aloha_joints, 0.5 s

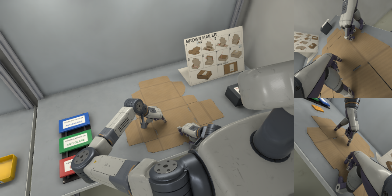R joints 1 17 -51 129 -13 -82 35, 358 -7 -2, 8 3 -100, 95 31 9, 29, tips 16 16 107, 16 76 108, 6 43 74, -10 40 66, -22 39 59. L joints 50 43 -66 97 86 -60 -52, 497 109 13, 9 0 -100, 4 100 1, 72, tips 15 13 123, 15 -105 124, 6 -43 75, -10 -40 66, -21 -38 60. Torso joints 671. Base. Camera -62 303 868, 65 -18 -74, -33 -94 -5
[0.875, 0.742, -1.160, 1.690, 1.500, -1.040, -0.912, 0.75, 0.015, 0.013, 0.123, 0.015, -0.105, 0.124, 0.006, -0.043, 0.075, -0.010, -0.040, 0.066, -0.021, -0.038, 0.060, 0.016, 0.290, -0.891, 2.250, -0.223, -1.431, 0.615, 0.30, 0.016, 0.016, 0.107, 0.016, 0.076, 0.108, 0.006, 0.043, 0.074, -0.010, 0.040, 0.066, -0.022, 0.039, 0.059, 0.671, 0.000, 0.000, 0.000]

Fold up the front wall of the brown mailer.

[0.880, 0.730, -1.182, 1.675, 1.474, -1.062, -0.904, 0.59, 0.015, 0.011, 0.124, 0.021, -0.091, 0.128, 0.006, -0.043, 0.075, -0.010, -0.040, 0.066, -0.021, -0.039, 0.060, -0.010, 0.323, -0.900, 2.258, -0.299, -1.324, 0.646, 0.28, 0.015, 0.018, 0.106, 0.016, 0.076, 0.108, 0.006, 0.043, 0.074, -0.010, 0.040, 0.066, -0.021, 0.039, 0.060, 0.670, 0.000, 0.000, 0.000]
